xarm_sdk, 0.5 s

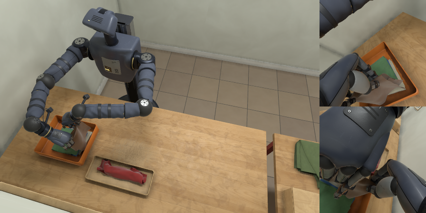R 638 -15 187, 0 0 -100, -10 100 0, 0, tips 15 36 126, 22 51 126, 4 49 127, -12 47 121, -28 49 109. L 531 -41 200, 0 0 -100, -11 99 0, 1, tips 15 -32 125, 20 -48 125, 4 -48 126, -13 -47 121, -28 -90 109. Base. Camera 878 597 1219, -50 -18 -85, -32 95 -1
right.set_servo_cartesian([638.0, -15.3, 187.4, -179.8, 0.0, -174.3])
right.set_gripper_position(0)
right.move_thumb(15.3, 35.8, 125.7)
right.move_index(21.9, 50.8, 125.8)
right.move_middle(3.5, 49.4, 126.6)
right.move_ring(-12.3, 46.6, 121.2)
right.move_little(-27.9, 48.9, 109.3)
left.set_servo_cartesian([531.3, -41.5, 200.2, -179.8, -0.1, -173.9])
left.set_gripper_position(7)
left.move_thumb(14.6, -32.0, 125.1)
left.move_index(20.1, -47.9, 124.8)
left.move_middle(4.3, -47.7, 126.1)
left.move_ring(-12.6, -46.9, 121.5)
left.move_little(-28.1, -90.4, 108.8)
base.move(0.0, 0.0, 0.0)

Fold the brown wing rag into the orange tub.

right.set_servo_cartesian([642.7, -47.7, 164.4, -180.3, 0.0, -174.2])
right.move_thumb(16.4, 56.0, 118.8)
right.move_index(20.1, 39.1, 121.9)
right.move_middle(4.9, 43.5, 123.4)
right.move_ring(-12.3, 46.5, 121.1)
right.move_little(-27.7, 49.4, 109.3)
left.set_servo_cartesian([533.5, -65.4, 168.1, -180.4, 0.3, -174.1])
left.set_gripper_position(0)
left.move_thumb(16.1, -51.2, 118.9)
left.move_index(19.9, -42.5, 122.1)
left.move_middle(4.7, -42.3, 123.4)
left.move_ring(-12.6, -46.5, 121.3)
left.move_little(-27.6, -90.5, 108.9)
base.move(0.3, 0.0, 0.0)
